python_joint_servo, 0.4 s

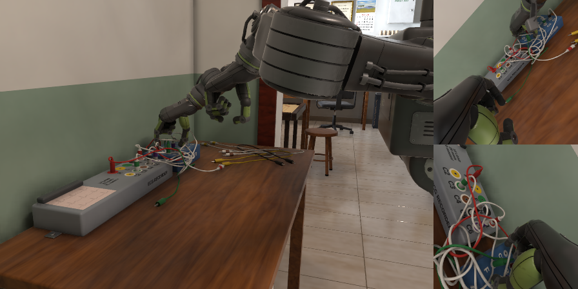R joints 97 20 -112 73 63 -39 37, 670 -66 88, 24 -14 -96, 84 53 14, 35, tips 15 13 124, 15 82 126, 6 43 74, -10 40 64, -21 40 58. L joints 97 55 -80 130 70 -81 61, 424 152 193, -1 0 -100, -97 25 1, 13, tips 17 -27 107, 17 -67 108, 6 -43 74, -10 -40 66, -21 -39 59. Torso joints 336. Base. Camera 202 892 333, 31 -92 -23, -95 -32 1
right.servo_j([1.696, 0.350, -1.952, 1.273, 1.101, -0.679, 0.652])
right.gripper.move(0.035)
right.move_thumb(0.015, 0.013, 0.124)
right.move_index(0.015, 0.082, 0.126)
right.move_middle(0.006, 0.043, 0.074)
right.move_ring(-0.010, 0.040, 0.064)
right.move_little(-0.021, 0.040, 0.058)
left.servo_j([1.685, 0.957, -1.405, 2.263, 1.228, -1.416, 1.073])
left.gripper.move(0.013)
left.move_thumb(0.017, -0.027, 0.107)
left.move_index(0.017, -0.067, 0.108)
left.move_middle(0.006, -0.043, 0.074)
left.move_ring(-0.010, -0.040, 0.066)
left.move_little(-0.021, -0.039, 0.059)
torso.move(0.336)
base.move(0.000, 0.000, 0.000)

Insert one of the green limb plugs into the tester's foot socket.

right.servo_j([1.774, 0.354, -1.952, 1.351, 1.134, -0.738, 0.686])
right.gripper.move(0.060)
right.move_thumb(0.015, -0.006, 0.124)
right.move_index(0.015, 0.098, 0.124)
right.move_ring(-0.010, 0.040, 0.066)
right.move_little(-0.021, 0.040, 0.059)
left.servo_j([1.683, 0.957, -1.406, 2.263, 1.225, -1.415, 1.074])
left.move_thumb(0.017, -0.027, 0.106)
left.move_index(0.017, -0.068, 0.108)
left.move_middle(0.006, -0.044, 0.074)
torso.move(0.337)
